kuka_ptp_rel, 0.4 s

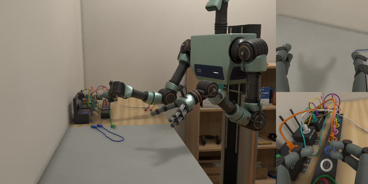R joints 24 2 85 115 95 -9, 549 -463 890, 4 -91 -40, -99 2 -15, 30, tips 0 -24 130, 12 23 130, -12 23 131. L joints -9 -1 137 0 -62 89, 532 236 940, 91 0 -41, 0 -100 0, 126, tips 0 75 145, 12 -74 147, -12 -74 147. Torso joints 642. Base. Camera 1064 1163 1228, -41 -90 -17, -91 42 -1

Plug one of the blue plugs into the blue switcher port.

R: PTP_REL {A1 -9.04, A2 1.12, A3 15.98, A4 8.31, A5 -9.70, A6 -5.76}
R: GRIP(30.1)
